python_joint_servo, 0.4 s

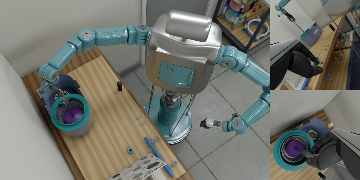R joints 115 61 -107 53 88 -105 104, 457 -567 450, 15 44 -89, -40 -79 -46, 17, tips 16 31 124, 21 60 124, 3 65 124. L joints 12 72 -40 110 125 -50 -88, 299 242 208, 1 -34 -94, -7 94 -34, 2, tips 15 -34 124, 16 -59 125, 6 -44 74. Torso joints 466. Base. Camera 956 50 1775, -43 -16 -89, -31 95 -2
right.servo_j([2.008, 1.073, -1.873, 0.933, 1.542, -1.828, 1.811])
right.gripper.move(0.017)
right.move_thumb(0.016, 0.031, 0.124)
right.move_index(0.021, 0.060, 0.124)
right.move_middle(0.003, 0.065, 0.124)
left.servo_j([0.211, 1.262, -0.693, 1.915, 2.176, -0.866, -1.528])
left.gripper.move(0.002)
left.move_thumb(0.015, -0.034, 0.124)
left.move_index(0.016, -0.059, 0.125)
left.move_middle(0.006, -0.044, 0.074)
torso.move(0.466)
base.move(0.000, 0.000, 0.000)

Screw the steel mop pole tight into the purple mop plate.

right.servo_j([2.005, 1.072, -1.873, 0.925, 1.666, -1.896, 2.578])
right.gripper.move(0.002)
right.move_thumb(0.015, 0.039, 0.122)
right.move_index(0.021, 0.056, 0.123)
right.move_middle(0.004, 0.062, 0.123)
left.servo_j([0.213, 1.260, -0.694, 1.914, 2.174, -0.867, -1.526])
left.move_thumb(0.015, -0.035, 0.124)
left.move_index(0.015, -0.059, 0.125)
